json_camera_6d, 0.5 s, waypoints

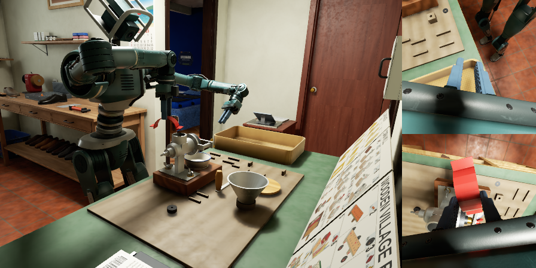R -134 -73 1034, -3 96 26, 21 -25 95, 39. L 110 -67 1385, -53 80 -26, -45 -1 89, 22. Base. Camera 450, 3 -96 -27
{"right": {"position": [-0.134, -0.073, 1.034], "rotation": [-0.978, -0.082, 0.191, 0.206, -0.253, 0.945], "gripper": 0.039}, "left": {"position": [0.110, -0.067, 1.385], "rotation": [-0.715, -0.596, -0.365, -0.451, -0.006, 0.893], "gripper": 0.022}, "base": [0.000, 0.000, 0.000]}

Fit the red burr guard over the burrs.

{"right": {"position": [-0.109, -0.086, 1.017], "rotation": [-0.955, -0.104, 0.277, 0.295, -0.248, 0.923], "gripper": 0.034}, "left": {"position": [0.109, -0.067, 1.384], "rotation": [-0.715, -0.596, -0.367, -0.450, -0.010, 0.893], "gripper": 0.022}, "base": [0.000, -0.001, -0.002]}
